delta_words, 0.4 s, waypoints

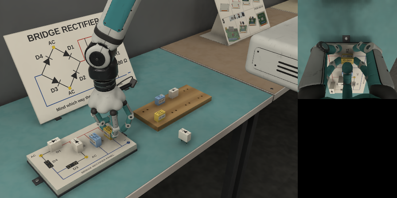R -110 578 757, 4 100 4, -19 4 -98, 38, tips 0 -37 146, 35 -11 147, 14 19 148, 12 -17 93, -22 -8 148. Camera 632, 0 53 85, 100 -1 0

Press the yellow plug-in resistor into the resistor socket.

R up 4 tipaway 0 close 14t500501500i501500500m494490494r500500500l511506494
